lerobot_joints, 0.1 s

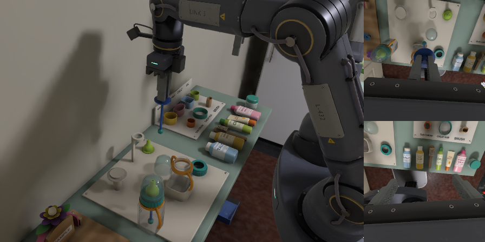R joints -6 2 7 95 -20 88 14, 376 -239 361, 0 0 -100, 0 -100 0, 110. L joints -27 39 -2 68 -17 82 21, 521 49 295, 1 0 -100, -14 -99 0, 11. Torso joints 535. Camera 315 700 676, 19 -81 -56, -96 -28 9
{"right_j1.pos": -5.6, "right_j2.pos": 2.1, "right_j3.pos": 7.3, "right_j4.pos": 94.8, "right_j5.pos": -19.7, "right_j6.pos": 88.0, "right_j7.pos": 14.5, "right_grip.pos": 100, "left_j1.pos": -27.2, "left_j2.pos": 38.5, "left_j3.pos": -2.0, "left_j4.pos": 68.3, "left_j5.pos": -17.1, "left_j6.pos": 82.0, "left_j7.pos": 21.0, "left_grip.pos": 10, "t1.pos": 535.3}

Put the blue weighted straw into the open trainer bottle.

{"right_j1.pos": -5.6, "right_j2.pos": 2.1, "right_j3.pos": 7.3, "right_j4.pos": 94.8, "right_j5.pos": -19.8, "right_j6.pos": 87.9, "right_j7.pos": 14.5, "right_grip.pos": 100, "left_j1.pos": -25.9, "left_j2.pos": 30.6, "left_j3.pos": -0.1, "left_j4.pos": 82.9, "left_j5.pos": -18.3, "left_j6.pos": 76.2, "left_j7.pos": 21.5, "left_grip.pos": 5, "t1.pos": 535.3}
